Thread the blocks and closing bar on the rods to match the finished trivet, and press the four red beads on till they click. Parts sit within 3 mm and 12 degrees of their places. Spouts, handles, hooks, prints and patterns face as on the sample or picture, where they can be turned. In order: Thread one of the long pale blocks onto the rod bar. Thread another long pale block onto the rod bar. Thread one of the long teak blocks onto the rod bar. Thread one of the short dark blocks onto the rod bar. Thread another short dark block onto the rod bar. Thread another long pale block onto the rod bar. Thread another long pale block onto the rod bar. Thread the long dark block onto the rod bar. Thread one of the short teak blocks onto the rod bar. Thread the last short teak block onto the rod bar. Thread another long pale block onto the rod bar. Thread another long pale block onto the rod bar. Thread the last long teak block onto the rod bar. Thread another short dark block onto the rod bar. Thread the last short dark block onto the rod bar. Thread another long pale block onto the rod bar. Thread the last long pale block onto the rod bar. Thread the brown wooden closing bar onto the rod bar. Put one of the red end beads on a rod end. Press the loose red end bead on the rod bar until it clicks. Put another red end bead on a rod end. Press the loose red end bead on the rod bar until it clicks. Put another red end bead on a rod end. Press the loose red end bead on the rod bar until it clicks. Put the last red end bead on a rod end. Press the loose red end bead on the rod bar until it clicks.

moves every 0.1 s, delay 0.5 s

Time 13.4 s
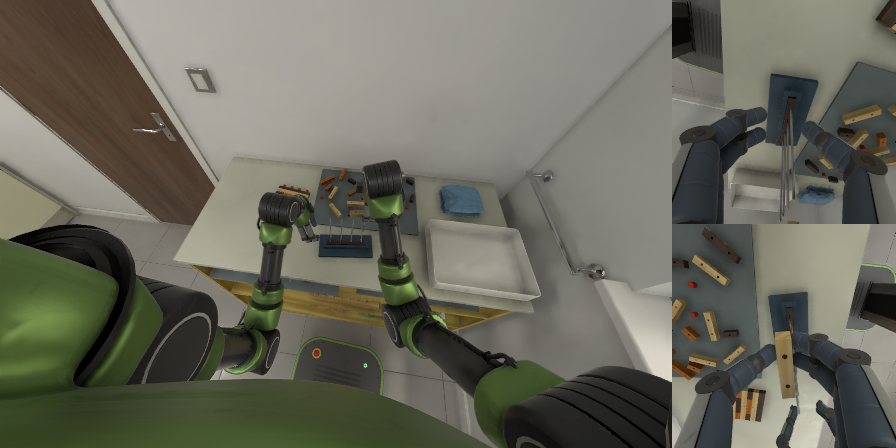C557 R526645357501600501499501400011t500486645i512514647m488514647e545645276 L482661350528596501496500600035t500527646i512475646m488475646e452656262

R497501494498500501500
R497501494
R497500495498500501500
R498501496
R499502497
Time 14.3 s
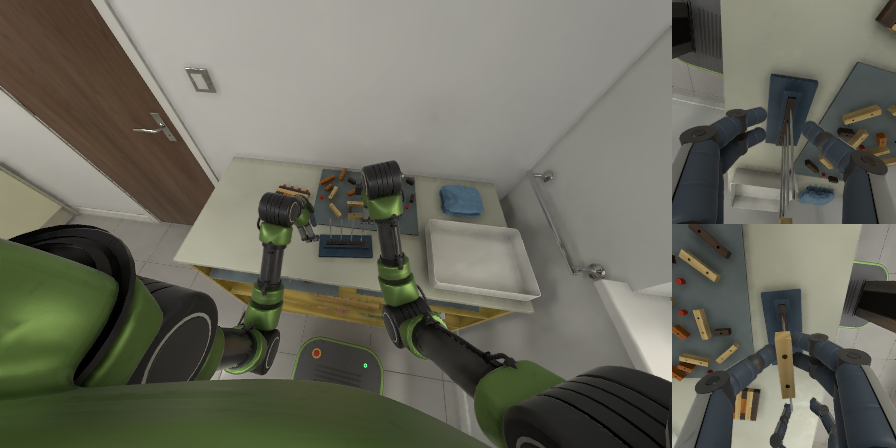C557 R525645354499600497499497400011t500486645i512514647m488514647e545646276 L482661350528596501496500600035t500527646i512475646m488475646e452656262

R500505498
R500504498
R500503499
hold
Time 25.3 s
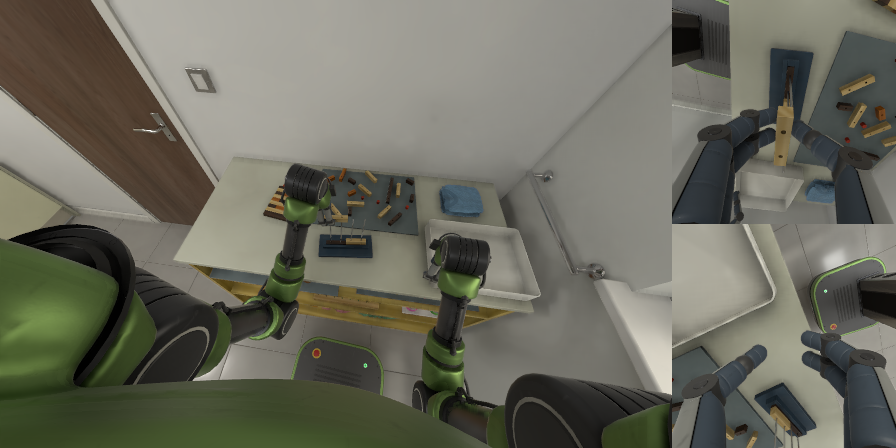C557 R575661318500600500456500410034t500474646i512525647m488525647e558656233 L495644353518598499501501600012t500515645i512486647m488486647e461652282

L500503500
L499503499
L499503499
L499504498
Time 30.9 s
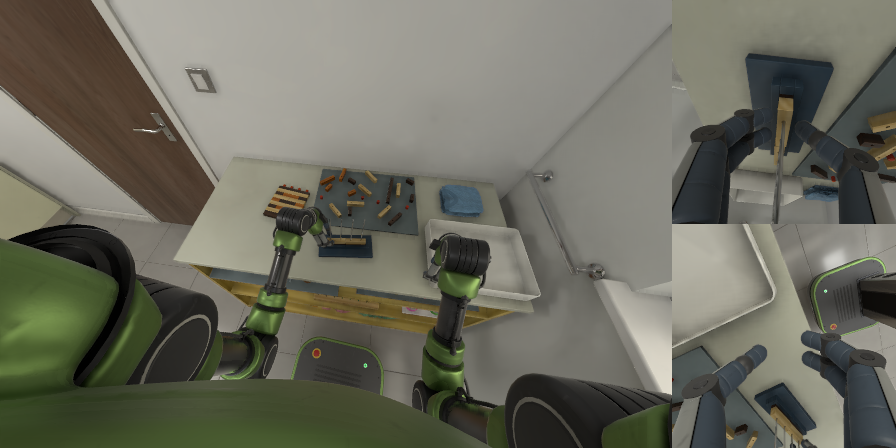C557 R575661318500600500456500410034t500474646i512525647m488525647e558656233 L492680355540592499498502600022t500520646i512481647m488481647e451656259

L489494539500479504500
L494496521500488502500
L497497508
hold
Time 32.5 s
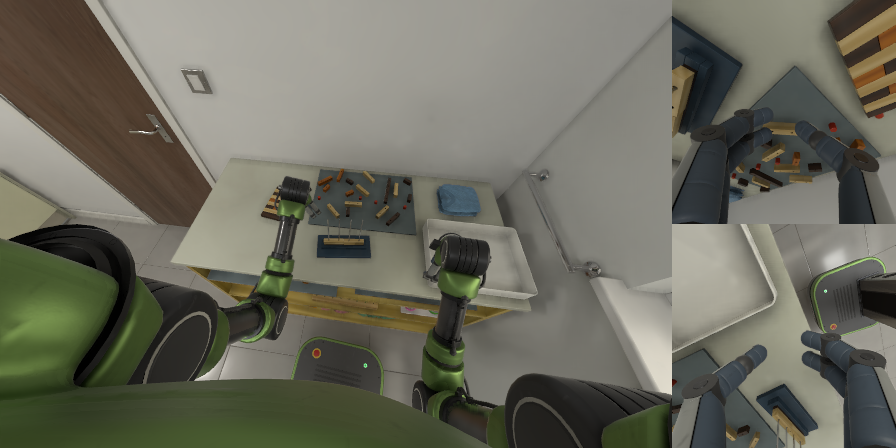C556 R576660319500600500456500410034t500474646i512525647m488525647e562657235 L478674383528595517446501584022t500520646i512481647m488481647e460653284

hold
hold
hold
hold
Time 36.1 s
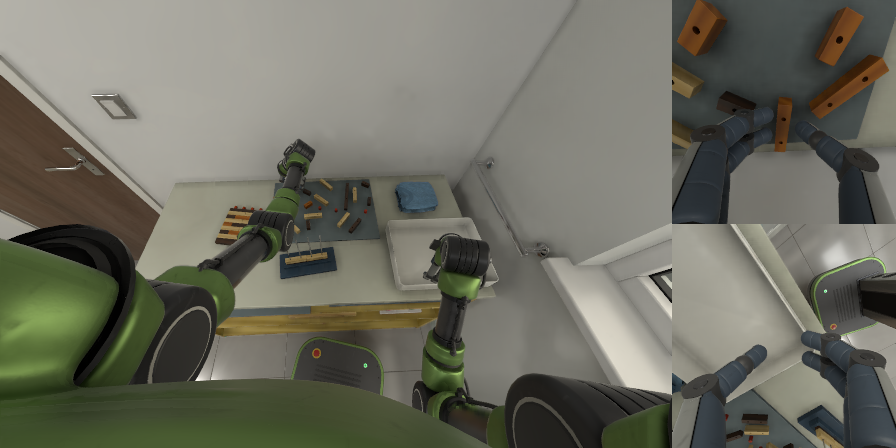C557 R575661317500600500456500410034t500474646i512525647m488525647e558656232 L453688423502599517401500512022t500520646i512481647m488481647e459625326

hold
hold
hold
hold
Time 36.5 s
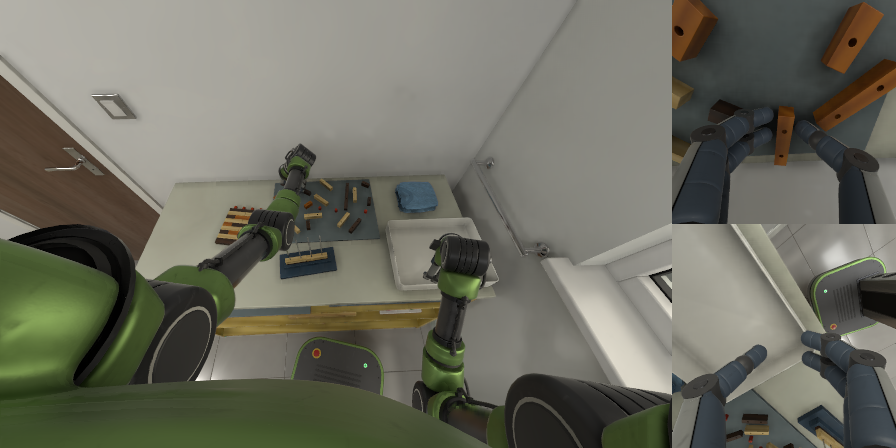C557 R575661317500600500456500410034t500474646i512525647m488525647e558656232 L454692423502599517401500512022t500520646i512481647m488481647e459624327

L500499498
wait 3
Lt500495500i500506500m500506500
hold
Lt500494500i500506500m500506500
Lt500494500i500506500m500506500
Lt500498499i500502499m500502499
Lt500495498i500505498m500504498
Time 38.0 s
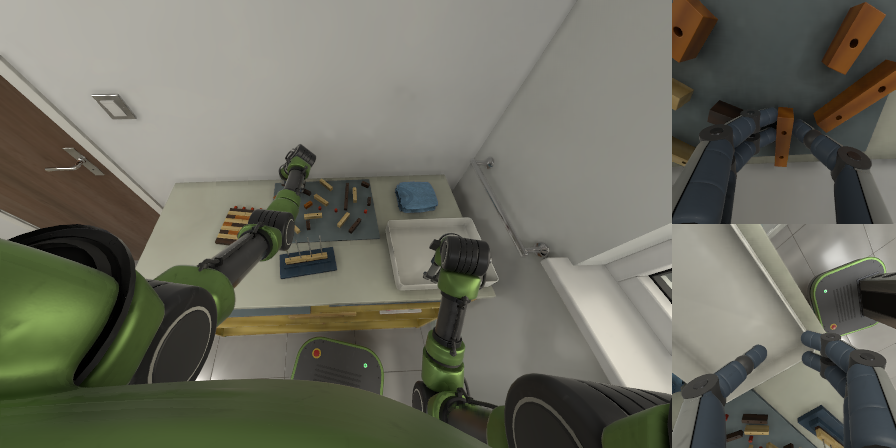C557 R575661317500600500456500410034t500474646i512525647m488525647e558656232 L454693423502599517401500512012t500515646i512486647m488486647e459624327

L535457467497516501500
L542463459497521501500
L545469453497524501500
L543478448499528500500
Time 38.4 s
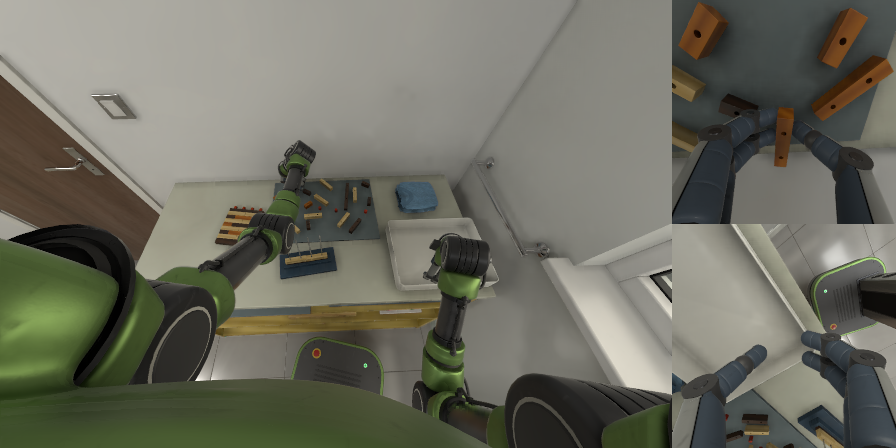C557 R575661317500600500456500410034t500474646i512525647m488525647e558656232 L455684422503598518401500515012t500515645i512486647m488486647e460628323

L538490443501533499500
L529500445502532498500
L520505454502527498500
L512505469501518498500
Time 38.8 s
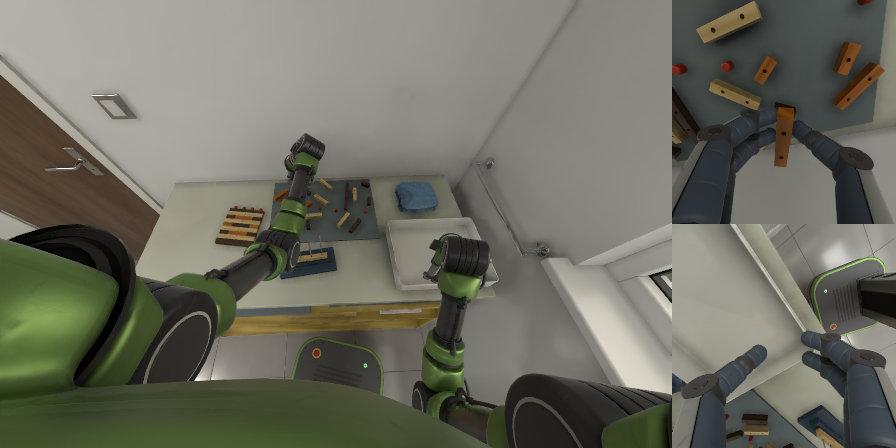C557 R575661317500600500456500410034t500474646i512525647m488525647e558656232 L469670409505599514407499537012t500515645i512486647m488486647e463636313

hold
L502501495
hold
hold
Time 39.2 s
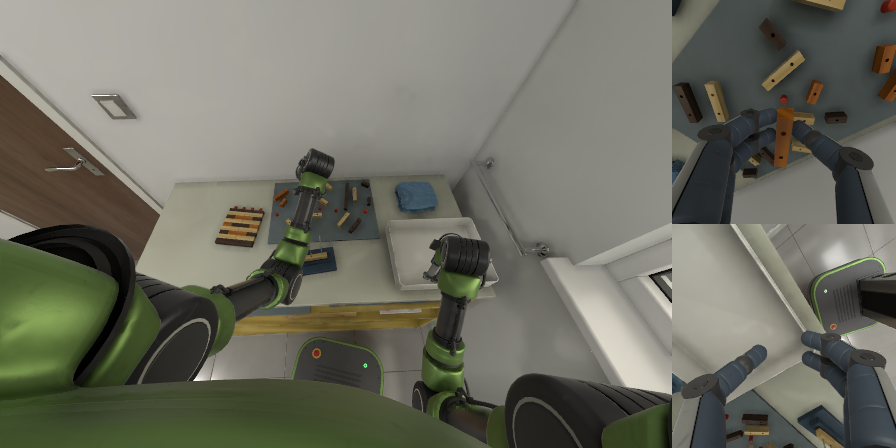C557 R575661317500600500456500410034t500474646i512525647m488525647e558656233 L481668391511599513427499569012t500515645i512486647m488486647e463647296

hold
B500500503
B500500514
B500500528
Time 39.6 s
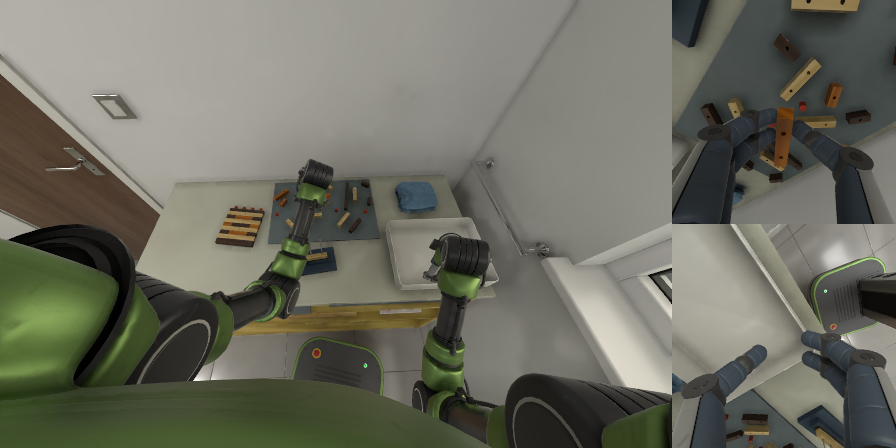C557 R575661318500600500456500410034t500474646i512525647m488525647e558656233 L483669387513598512433500574012t500515645i512486647m488486647e462649292

B500500542
B500500554
B500500563
B501500569
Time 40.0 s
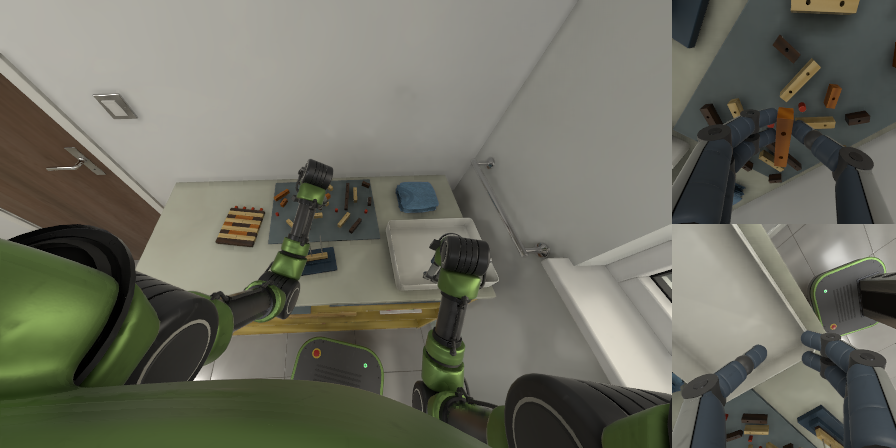C557 R575661318500600500456500410034t500474646i512525647m488525647e558656233 L482669387513598512433500574012t500515645i512486647m488486647e462649292

B501500572
B500500572
B500500569
B500500562
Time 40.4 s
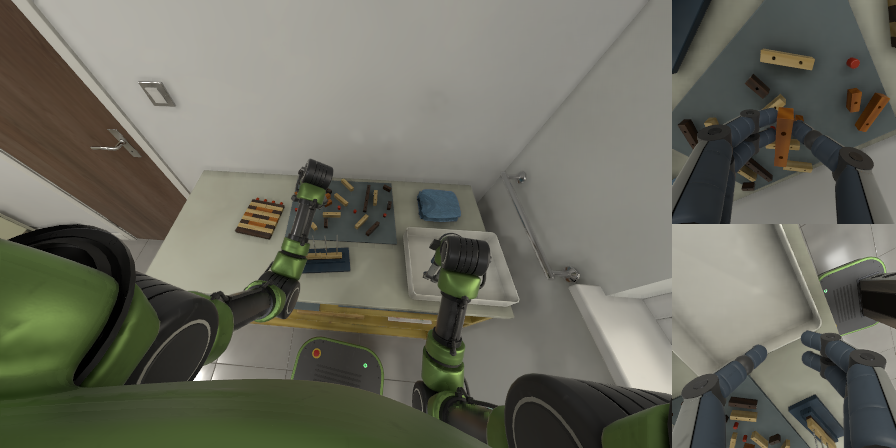C557 R575661317500600500456500410034t500474646i512525647m488525647e558656232 L482669387513598512433500574012t500515645i512486647m488486647e462649292

Lt500496499m500505498 B500500553
B500500541
B500500527
B500500513
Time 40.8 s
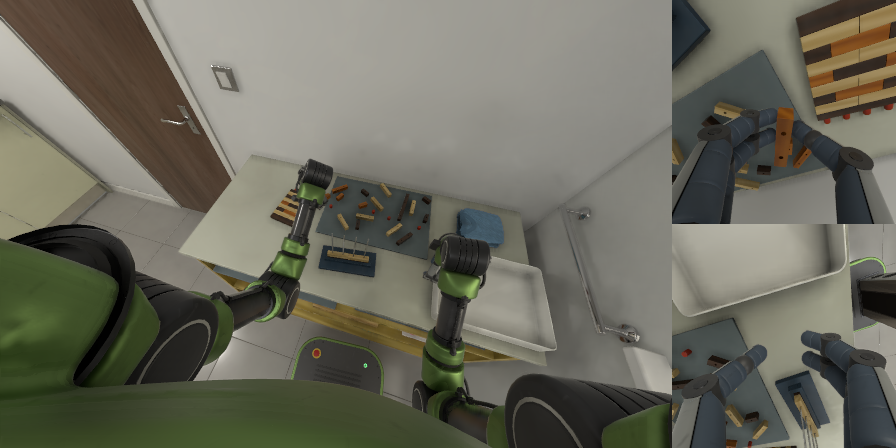C557 R575661317500600500456500410034t500474646i512525647m488525647e558656232 L482669387513598512433500574012t500515645i512486647m488486647e462649292

hold
hold
L506493490500505500500 B500500500
L513487481500510500500
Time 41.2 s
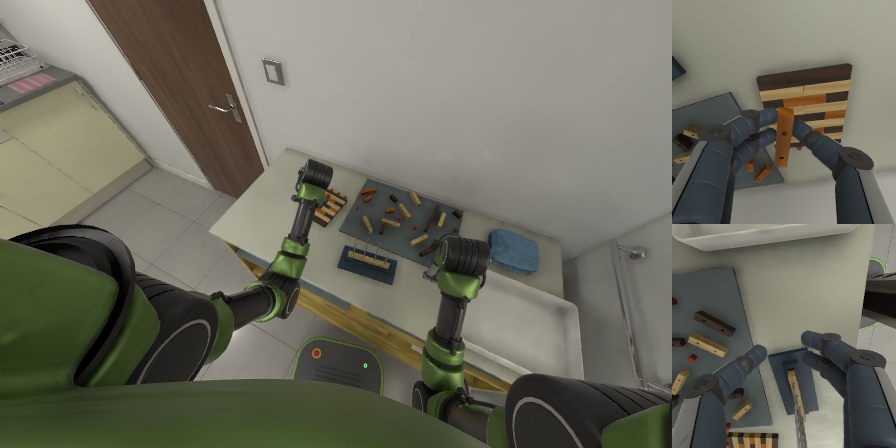C557 R575661317500600500456500410034t500474646i512525647m488525647e559656232 L483669387513598512433500574012t500515645i512486647m488487647e463649292

L523478467500517500500
L531471457500522499500
L536467450500526499500
L538465448500527499500
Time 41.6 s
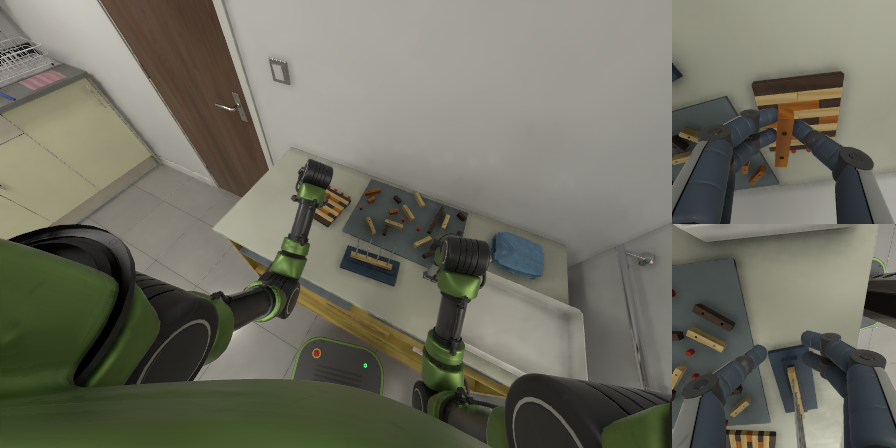C557 R575661318500600500456500410034t500474646i512525647m488525647e558656232 L483669386513598512434500575012t500515645i512486647m488487647e462649291

L539465447500528500500
L539466447500529499500
L540468447499529499500
L540471446499530500500
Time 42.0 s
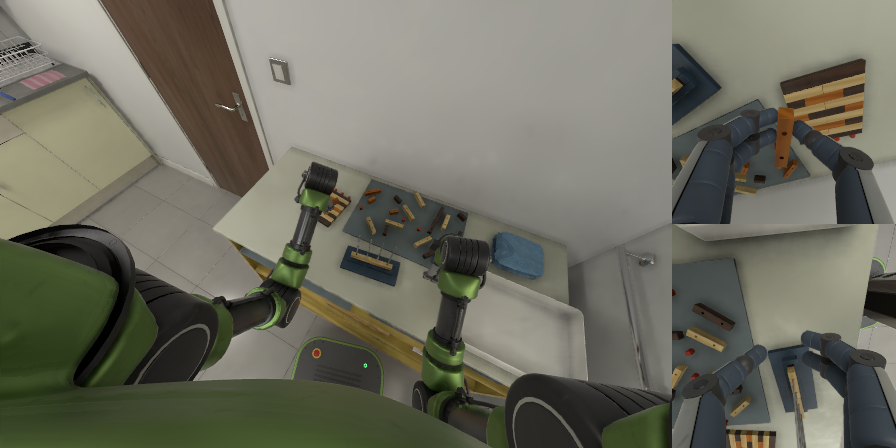C557 R575661317500600500456500410034t500474646i512525647m488525647e558656233 L493660373516598509454500589012t500515645i512486647m488487647e463651286

L542477446499531500500
L542485447499531500500
L536496457499526500500
L526505469500519501500
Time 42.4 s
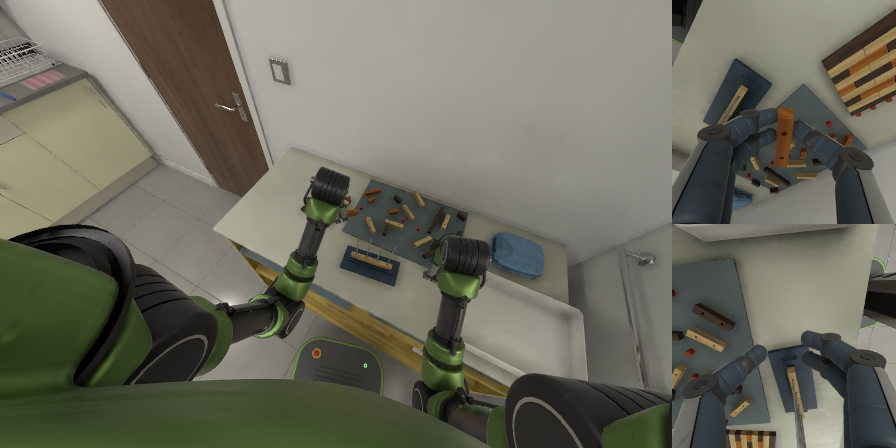C557 R575661318500600500456500410034t500474646i512525647m488525647e558656233 L507648355518598503487499599012t500515645i512486647m488487647e466652282

L515507482500511500500
hold
hold
hold
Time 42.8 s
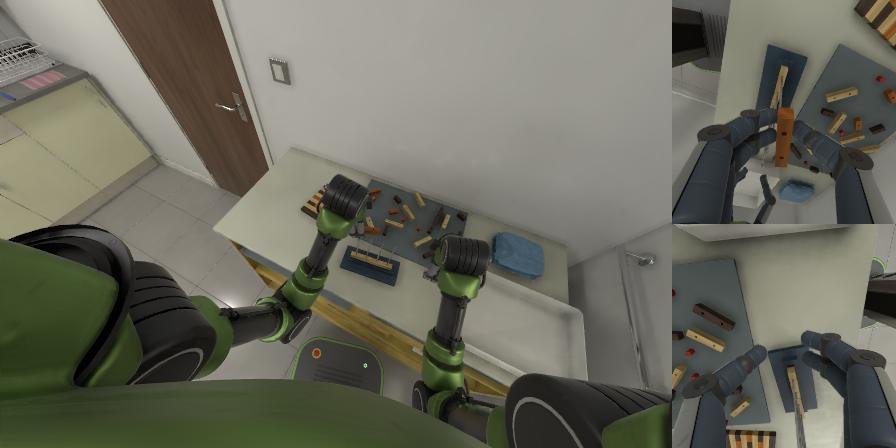C557 R575661318500600500456500410034t500474646i512525647m488525647e558656233 L522642337517598496523500597012t500515645i512486647m488487647e470651279

hold
hold
hold
L499499500
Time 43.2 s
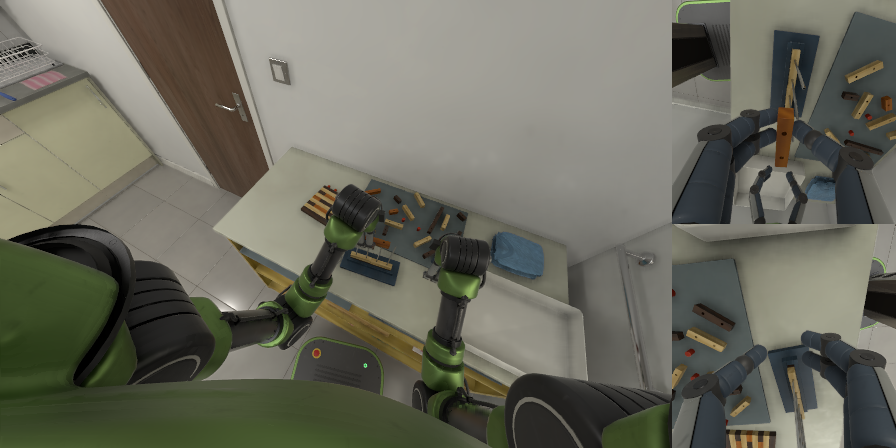C557 R575661318500600500456500410034t500474646i512525647m488525647e558656233 L526644333516599495533500595012t500515645i512486647m488487647e470652277

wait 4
L500500501500501500500
L500501502
L501502504
L501502504
L502501504500501500500
L501501503
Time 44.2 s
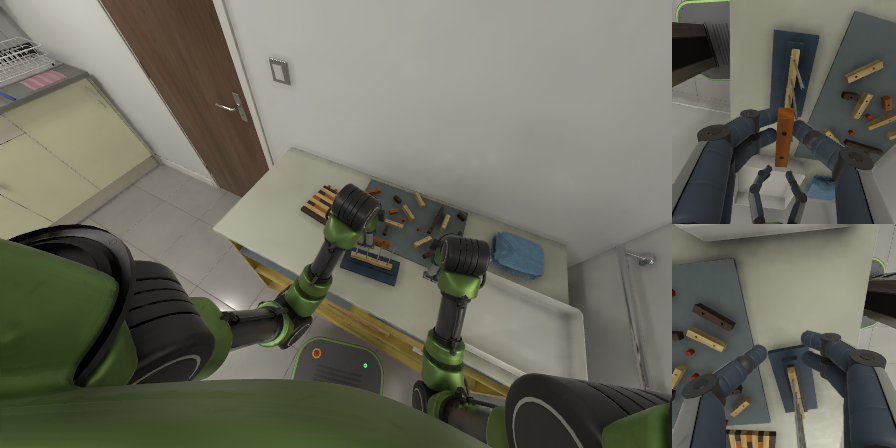C557 R575661318500600500456500410034t500474646i512525647m488525647e558656233 L526644333517598494533500595012t500515645i512486647m488487647e470652277

L501500503
L501500503501501499500
L501501502
L500503501
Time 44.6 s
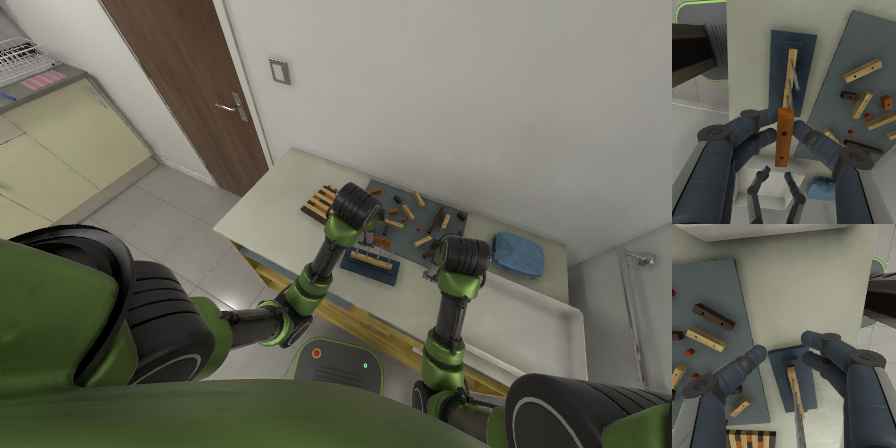C557 R575661318500600500456500410034t500474646i512525647m488525647e558656233 L526645335516598494533500594012t500515645i512486647m488487647e470652278

L499503500500500500500
L499503499
L499503499
L499504499
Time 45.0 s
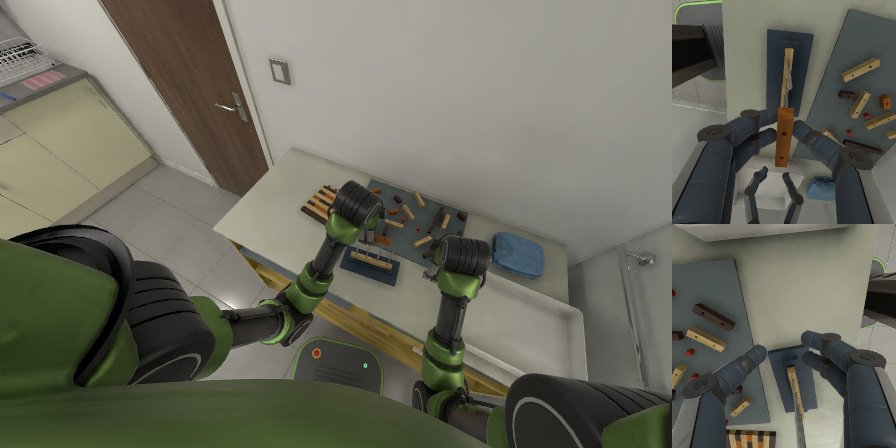C557 R575661318500600500456500410034t500474646i512525647m488525647e558656233 L527645336517598494535499594012t500515645i512486647m488487647e470652278

L499505499
L499504499
L500503499
hold
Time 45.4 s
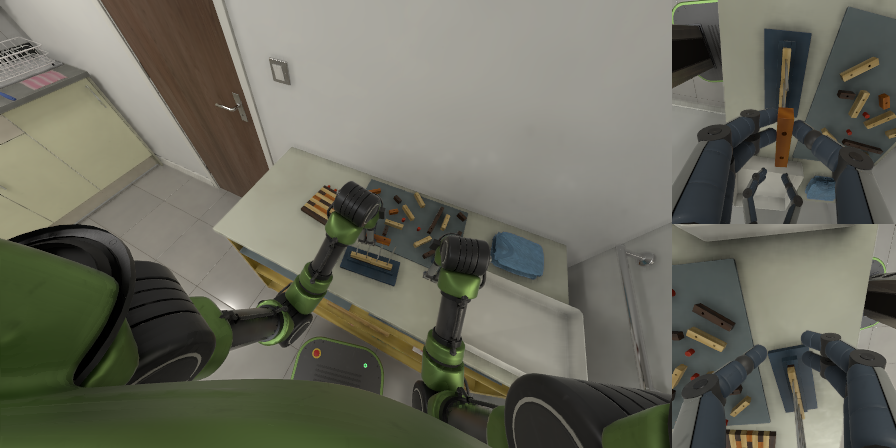C557 R575661318500600500456500410034t500474646i512525647m488525647e558656233 L527646337517598494535499594012t500515645i512486647m488487647e470652278

hold
L499499499
hold
L499501499500500499500
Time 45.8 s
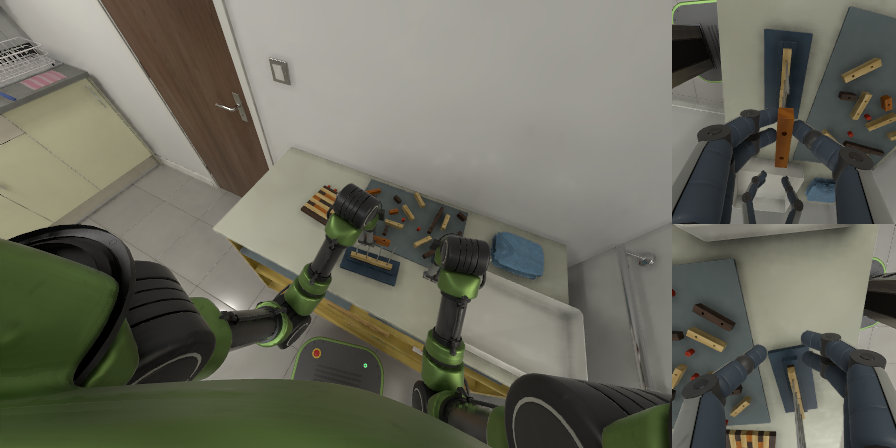C557 R575661318500600500456500410034t500474646i512525647m488525647e558656233 L527648337517598494535499594012t500515645i512486647m488487647e469652277

L498508499498500495500
L497517499496499490500
L496524500494499484500t500495498i500503499
L496528500493500479500
L496530500492500476500
L496531500491500475500
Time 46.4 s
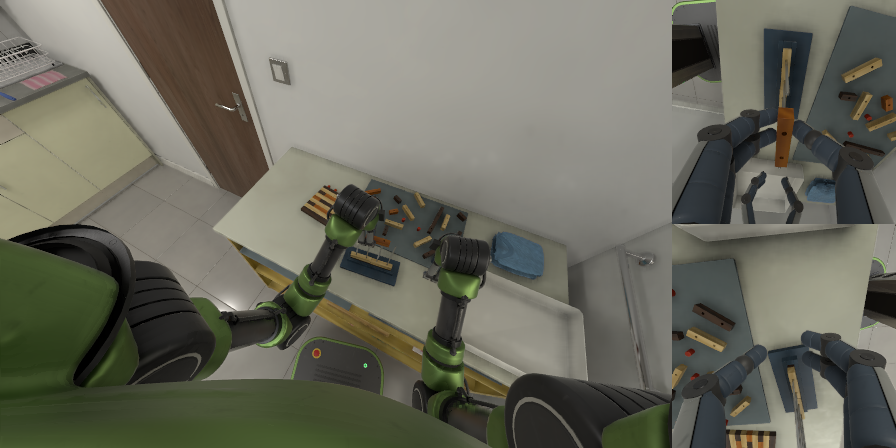C557 R575661318500600500456500410034t500474646i512525647m488525647e558656233 L527648337517598494535499594012t500515645i512486647m488487647e469652277

L496532500491499475500
L496532500491499476500
L497534500494499482500
L498536500496500490500
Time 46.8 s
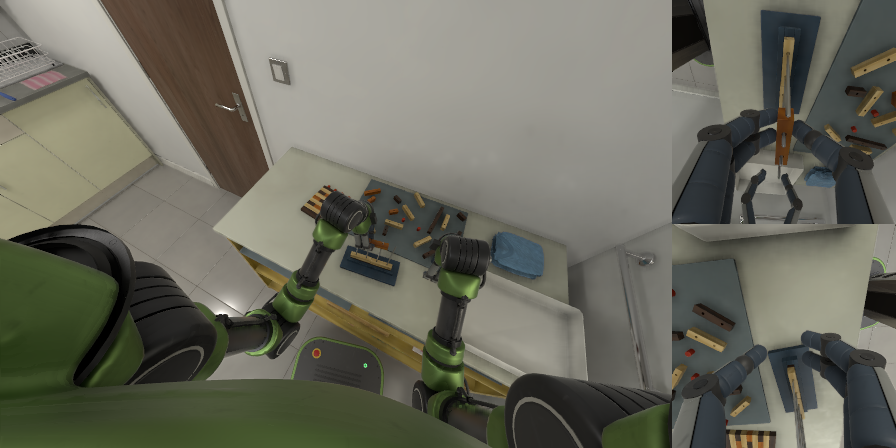C557 R575661318500600500456500410034t500474646i512525647m488525647e558656233 L527657337537592487534499594011t500515645i512486647m488487647e458655268

L499534500499500496500
L499529499
L499519499
hold
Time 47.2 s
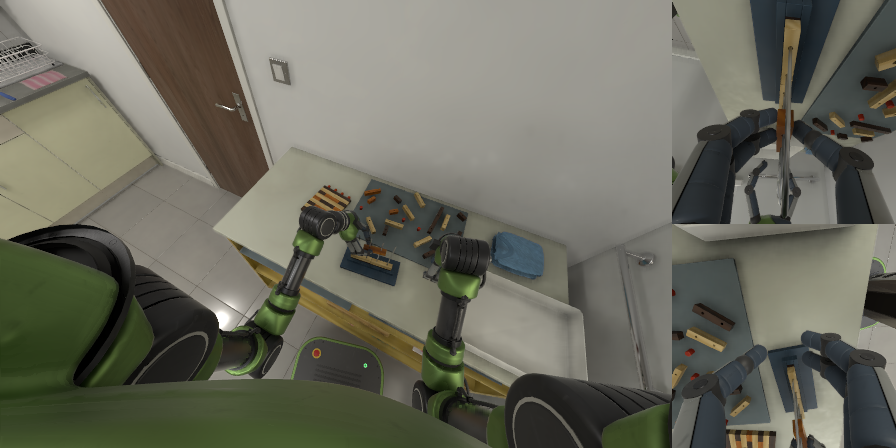C557 R575661318500600500456500410034t500474646i512525647m488525647e558656233 L527668337562575478534500594011t500515645i512486647m488487647e451656258

hold
hold
Lt500497499i500501500m500504499
Lt500499500m500501500
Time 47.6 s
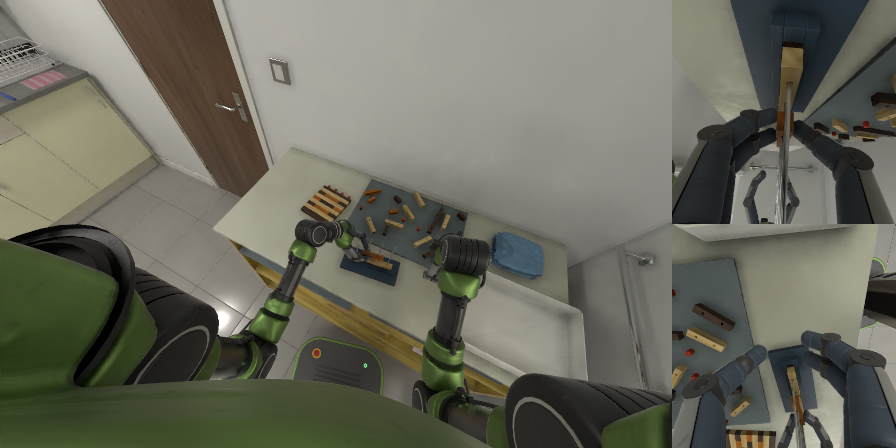C557 R575661318500600500456500410034t500474646i512525647m488525647e558656233 L526679337566571477534499594011t500515645i512487646m488487647e450656255

Lt500501500i500499500m500499500
Lt500502500i500497500m500498500
Lt500503500i500496500m500497500
Lt500504500i500495500m500496500
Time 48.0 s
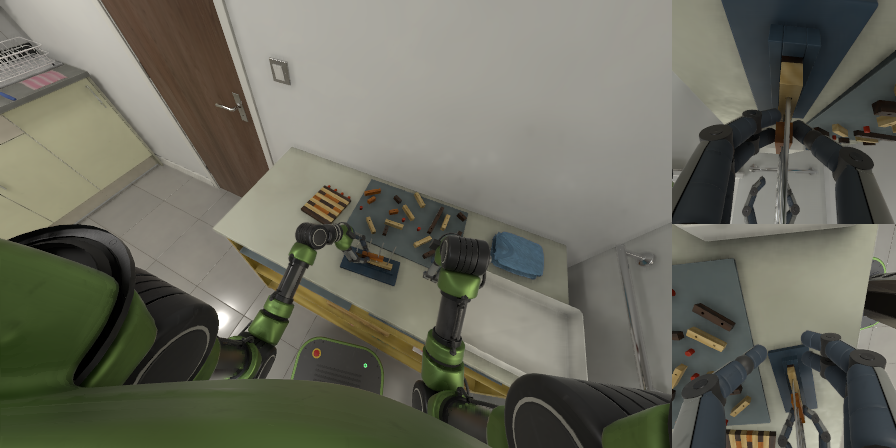C557 R575661318500600500456500410034t500474646i512525647m488525647e558656233 L526681337566571477534499594010t500515645i512489646m488486647e450656255

Lt500506500i500493500m500494500
Li500493500
hold
hold
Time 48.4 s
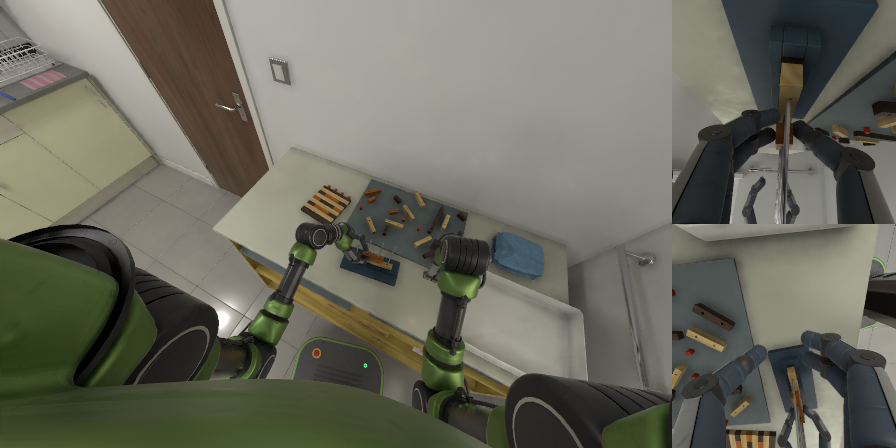C557 R575661318500600500456500410034t500474646i512525647m488525647e558656233 L526681337566571477534499594014t500517645i512486646m488484647e450656255

hold
L500498500499500498500
L500497500499500496500
L500495500497500493500
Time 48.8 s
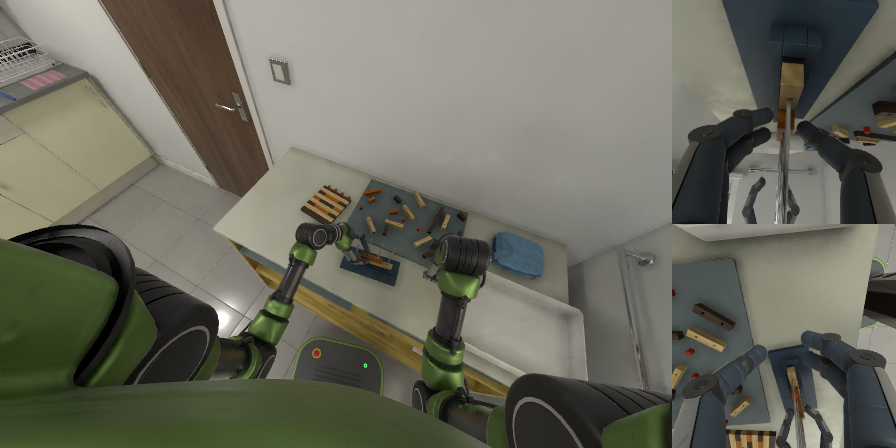C557 R575661318500600500456500410034t500474646i512525647m488525647e558656233 L526681337566571477534499594026t500522645i512479646m488479647e450656255

L499494500496499491500
L499493500496499490500
L500494500497499491500
L500495500498500494500
hold
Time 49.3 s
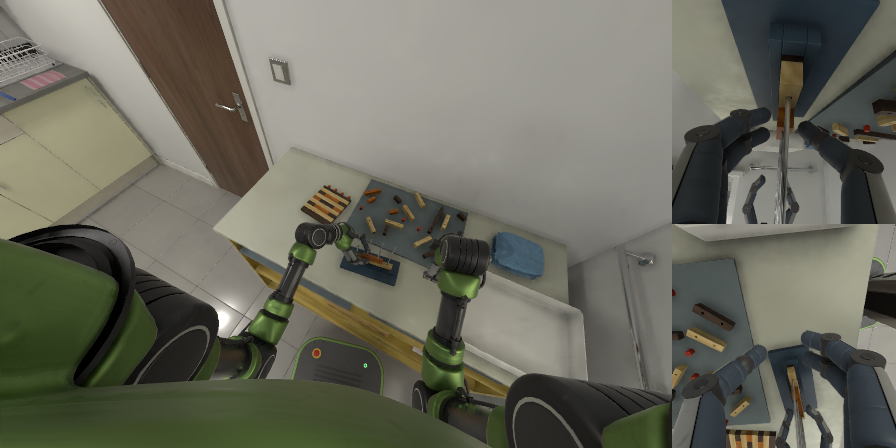C557 R575661318500600500456500410034t500474646i512525647m488525647e558656233 L526680337568569476534499594027t500523645i512478646m488478647e450656255

hold
hold
L499491499t500504500i500496500m500496499
L498482499
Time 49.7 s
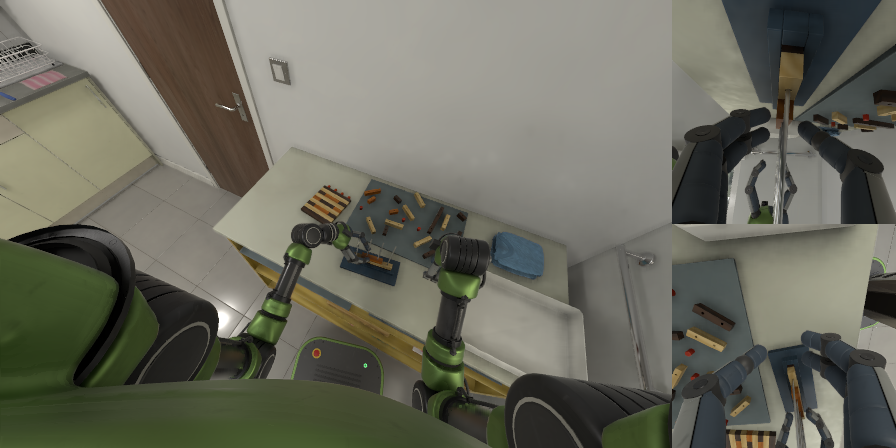C557 R575661318500600500456500410034t500474646i512525647m488525647e558656233 L527678337576560474533500595027t500523645i512478646m488478647e450656255

L489480501500499502500i500497501m500497500
L477486505501499505500
L462495513502496511500
L454503520503492516500
